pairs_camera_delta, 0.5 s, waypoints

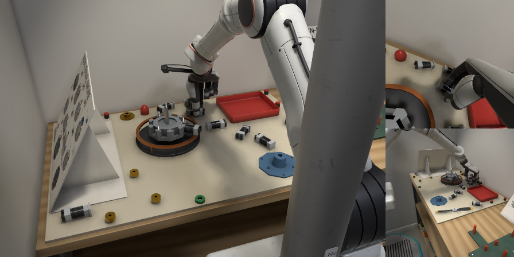R 14 -69 1261, 2 86 52, 3 -52 86, 18, tips 22 47 175, 33 86 178, 9 87 177, -14 57 90, -30 56 81. Base. Camera 628, -2 -86 -52

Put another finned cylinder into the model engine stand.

position x=-7 y=-32 z=-30 rotation rx=-1.5 ry=-6.1 rz=-4.4 grip=-15 thumb thumb_x=+3 thumb_y=+27 thumb_z=-10 index index_x=-2 index_y=-14 index_z=-5 middle middle_x=-1 middle_y=-14 middle_z=-6 ring ring_x=+0 ring_y=+1 ring_z=-7 little little_x=+1 little_y=+2 little_z=-5
